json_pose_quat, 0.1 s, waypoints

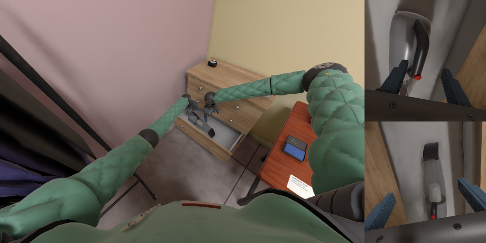R 775 -322 499, 6 -18 -98, -67 72 -18, 108. L 920 -231 408, 10 -45 -89, 55 -72 43, 58. Camera 140 -14 1243, 63 -8 -77, -12 -99 0
{"right": {"position": [0.775, -0.322, 0.499], "rotation": [0.002, 0.358, -0.929, 0.097], "gripper": 0.108}, "left": {"position": [0.920, -0.231, 0.408], "rotation": [0.236, 0.927, 0.291, -0.018], "gripper": 0.058}}

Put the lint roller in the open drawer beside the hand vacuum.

{"right": {"position": [0.762, -0.334, 0.629], "rotation": [0.044, 0.407, -0.906, 0.102]}, "left": {"position": [0.908, -0.242, 0.423], "rotation": [0.233, 0.925, 0.299, -0.032]}}
